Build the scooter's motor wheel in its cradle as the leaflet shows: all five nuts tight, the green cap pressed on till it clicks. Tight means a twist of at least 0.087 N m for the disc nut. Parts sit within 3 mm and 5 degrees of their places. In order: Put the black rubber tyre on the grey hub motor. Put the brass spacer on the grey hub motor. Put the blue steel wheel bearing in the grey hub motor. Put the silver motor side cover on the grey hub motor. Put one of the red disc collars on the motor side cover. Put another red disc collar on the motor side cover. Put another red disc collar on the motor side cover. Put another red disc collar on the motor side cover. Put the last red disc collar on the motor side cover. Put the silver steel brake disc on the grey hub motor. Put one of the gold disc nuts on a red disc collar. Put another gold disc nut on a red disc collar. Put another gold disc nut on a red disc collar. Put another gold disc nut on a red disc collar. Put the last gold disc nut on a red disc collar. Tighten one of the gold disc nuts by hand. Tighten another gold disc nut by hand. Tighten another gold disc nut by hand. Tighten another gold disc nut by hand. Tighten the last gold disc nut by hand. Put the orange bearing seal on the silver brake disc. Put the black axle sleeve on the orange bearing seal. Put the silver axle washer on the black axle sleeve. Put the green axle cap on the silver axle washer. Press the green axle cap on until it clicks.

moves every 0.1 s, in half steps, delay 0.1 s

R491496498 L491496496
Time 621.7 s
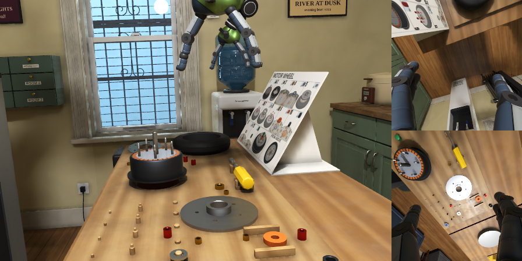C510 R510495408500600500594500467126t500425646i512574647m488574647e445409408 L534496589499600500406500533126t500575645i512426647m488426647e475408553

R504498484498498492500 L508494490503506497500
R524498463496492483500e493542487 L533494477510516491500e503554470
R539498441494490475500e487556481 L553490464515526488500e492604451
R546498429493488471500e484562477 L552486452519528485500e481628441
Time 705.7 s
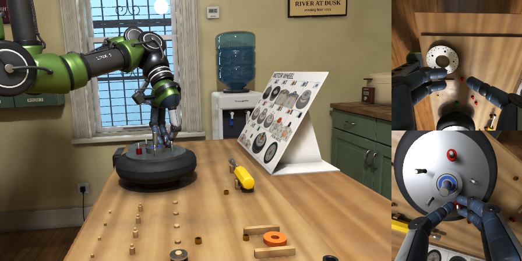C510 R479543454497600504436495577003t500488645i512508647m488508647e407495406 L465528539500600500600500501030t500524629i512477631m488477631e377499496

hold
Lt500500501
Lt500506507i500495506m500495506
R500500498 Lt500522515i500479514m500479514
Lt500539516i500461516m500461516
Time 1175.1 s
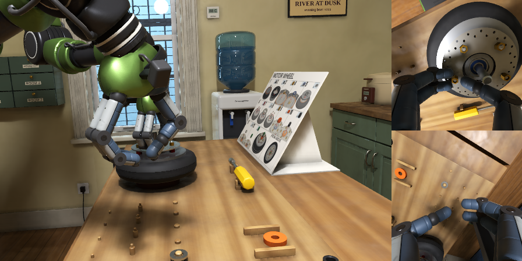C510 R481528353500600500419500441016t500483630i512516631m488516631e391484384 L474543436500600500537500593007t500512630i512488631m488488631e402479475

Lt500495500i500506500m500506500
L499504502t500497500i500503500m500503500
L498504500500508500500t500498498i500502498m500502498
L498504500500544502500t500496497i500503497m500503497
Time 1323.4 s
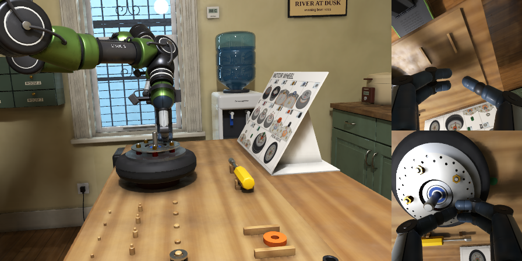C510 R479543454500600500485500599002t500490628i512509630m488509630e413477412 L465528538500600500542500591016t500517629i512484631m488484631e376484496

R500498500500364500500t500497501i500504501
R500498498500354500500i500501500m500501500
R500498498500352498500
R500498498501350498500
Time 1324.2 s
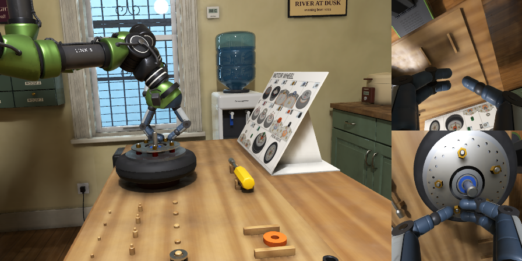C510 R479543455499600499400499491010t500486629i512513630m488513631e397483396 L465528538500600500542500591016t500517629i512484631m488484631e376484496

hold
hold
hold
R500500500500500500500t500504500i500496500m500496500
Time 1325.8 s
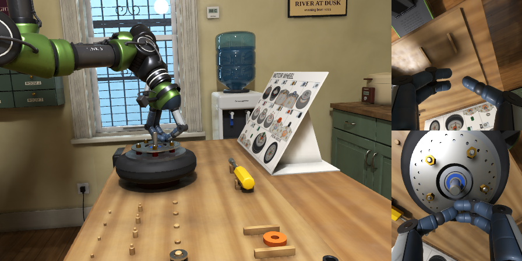C510 R479544454500600501431499573000t500493628i512504628m488505629e406480405 L465528538500600500542500591016t500517629i512484631m488484631e376484496

R494500500498642500500
R494500500496604501500
R496500501496560501500
hold
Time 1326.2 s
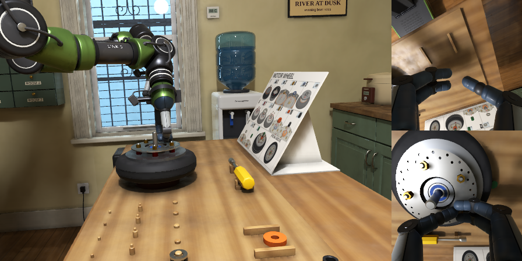C510 R479544454500600500488500599000t500493628i512504628m488505629e414476412 L465528538500600500542500591016t500517629i512484631m488484631e376484496

hold
hold
hold
R499496502t500504498i500499500
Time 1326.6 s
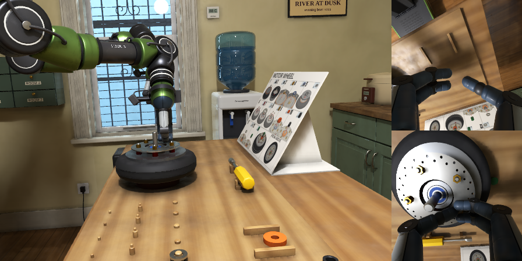C510 R479544454500600500491500600000t500493628i512504628m488505629e415476413 L465528538500600500542500591016t500517629i512484631m488484631e376484496

R499492502500492500500t500500499i500503501m500502500
R499492502500454500500t500495501i500507502m500506501
R501494504500408500500t500494502i500508502m500507502
R501496504500374500500t500494502i500508502m500507502
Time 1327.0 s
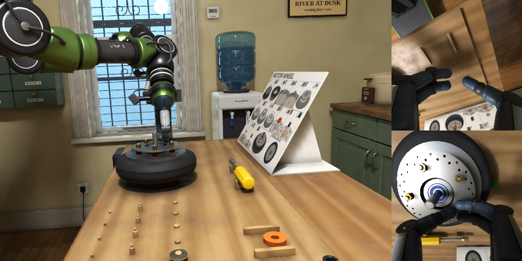C510 R479543454500600500472500596003t500489629i512509629m488509630e412477411 L465528538500600500542500591016t500517629i512484631m488484631e376484496

R500498502500358500500t500497501
R500498498500352500500i500502500m500502500
R500498498501350498500i500499500
R500498498501350498500i500499500m500499500
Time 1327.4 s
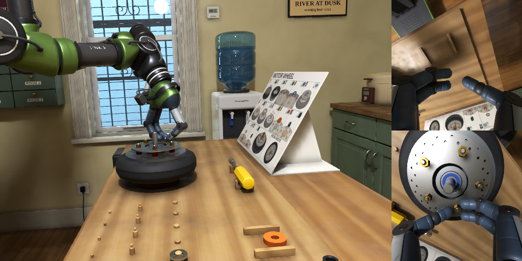C510 R479543455498600500411499545010t500486630i512513631m488513631e403481402 L465528538500600500542500591016t500517629i512484631m488484631e376484496

R500498500501358498500
R500496500501398496500
R502496500503444495500
hold
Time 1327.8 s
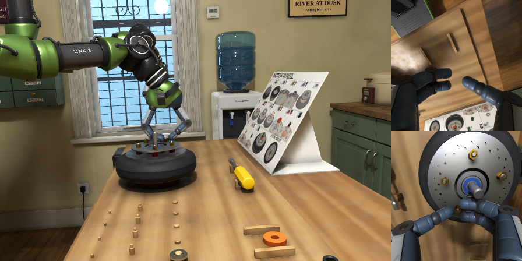C510 R479543455500600499401500484009t500486630i512513631m488512631e397483395 L465528538500600500542500591016t500517629i512484631m488484631e376484496

hold
hold
hold
R498500499500500500500t500505500i500495500m500495500
R496502499
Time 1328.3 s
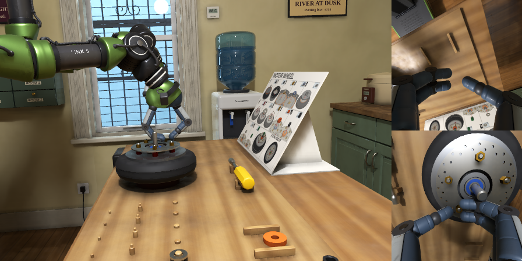C510 R479543455500600500402500481007t500487630i512512631m488511631e397483395 L465528538500600500542500591016t500517629i512484631m488484631e376484496

R496504499t500505500i500495500m500495500
Rt500505500i500495500m500495500
R498504499t500502498i500499499m500499499
R497504497500508500500t500504497i500498498m500497498
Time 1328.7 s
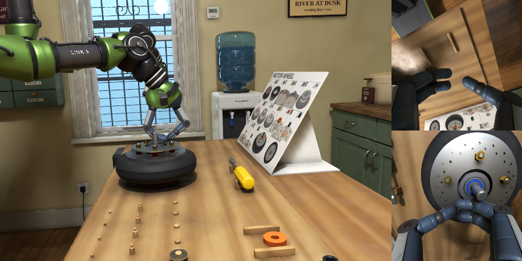C510 R479543455500600500402500481000t500491630i512507631m488507631e397483395 L465528538500600500542500591016t500517629i512484631m488484631e376484496

R497506495500546502500t500506494i500496496m500496496
R497504495500590502500
R495502495500626500500t500507496i500496498m500495497
R495500495500644498500m500496498
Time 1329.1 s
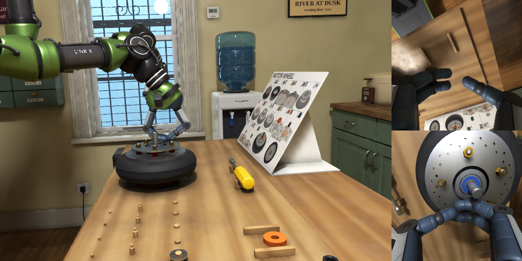C510 R479544455499600500402499519000t500492627i512505628m488505629e400483398 L465528538500600500542500591016t500517629i512484631m488484631e376484496

R493500496498650499500
R493500496498650499500
R491500496498650499500
R491500498498642499500
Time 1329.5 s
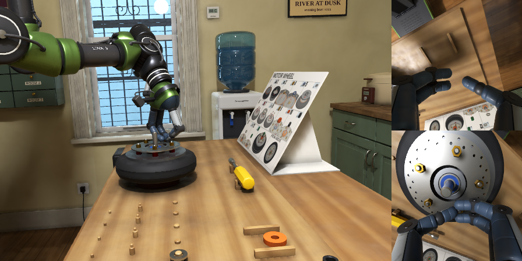C510 R479544454500600501448499585000t500493627i512505629m488503628e409479408 L465528538500600500542500591016t500517629i512484631m488484631e376484496

R493498498496604501500
R494498500496558501500
hold
hold
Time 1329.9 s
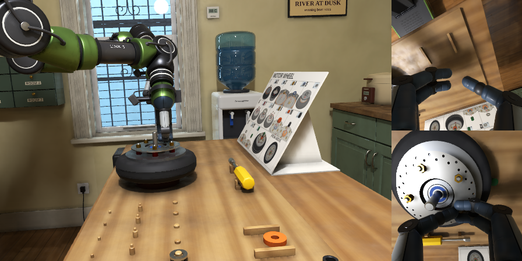C510 R479544454500600500490500600000t500494627i512505629m488503628e414476412 L465528538500600500542500591016t500517629i512484631m488484631e376484496

hold
hold
R497496503t500504498i500499499m500499500
R497492503500494500500t500499500i500502501m500504501
R497492503500454500500t500495502i500506502m500508503
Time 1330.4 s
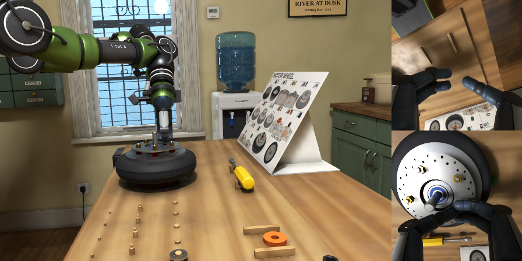C510 R479543454500600499490501600000t500493628i512505629m488504628e414476413 L465528538500600500542500591016t500517629i512484631m488484631e376484496

R499494504502410500500t500493502i500507502m500509503
R499498502500372500500t500494502i500507502m500509503
R500498500500356500500i500504501
R500498498500352498500t500499500m500502500
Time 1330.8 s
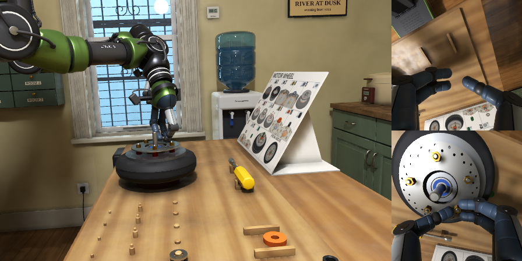C510 R479543455499600500437499578009t500486630i512512631m488513631e407480407 L465528539500600500542500591016t500517629i512484631m488484631e376484496

R501498498500352498500
R500498500501352498500m500499500
R502498500501358498500m500499500
R502496501501396496500
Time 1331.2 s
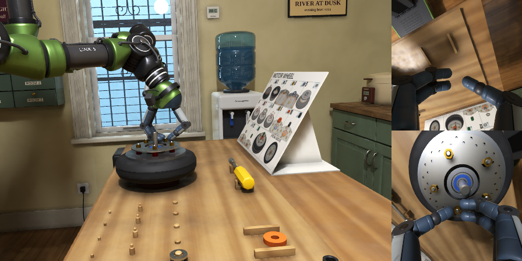C510 R479543455498600499400498507009t500486629i512513631m488513631e399483397 L465528538500600500542500591016t500517629i512484631m488484631e376484496

hold
hold
hold
R498498499502498500500
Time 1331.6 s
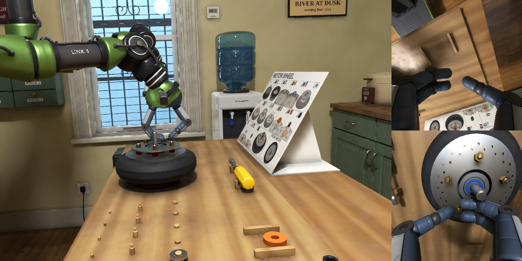C510 R479543455500600499402500481009t500486629i512513631m488512631e397483395 L465528538500600500542500591016t500517629i512484631m488484631e376484496

hold
hold
hold
R498500499t500505500i500495500m500495500
R498502499
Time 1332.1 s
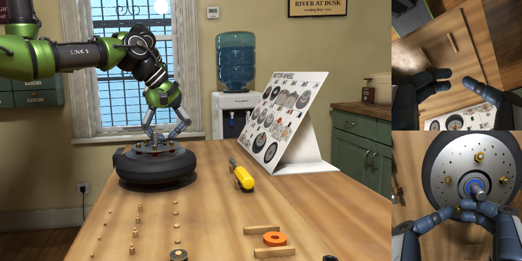C510 R479543455500600500402500481009t500487629i512513631m488512631e397483395 L465528538500600500542500591016t500517629i512484631m488484631e376484496

R498504499t500505500i500494500m500495500
R498504499t500500499i500494500m500495500
R498504499t500502498i500499498m500498498
R497504497500508500500t500505497i500498497m500497497
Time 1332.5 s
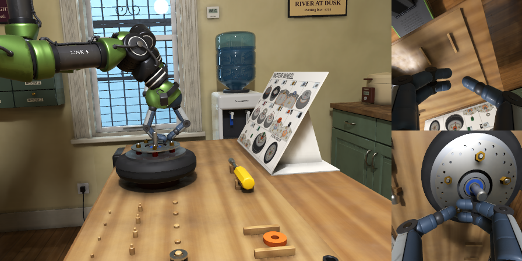C510 R479543455500600500402500481000t500490629i512507631m488507631e397483395 L465528538500600500542500591016t500517629i512484631m488484631e376484496

R497504497500546502500t500507496i500496497m500496497
R497502497500592502500i500497498m500497498
R495502495500626500500i500497498m500497498
R495500495500644498500
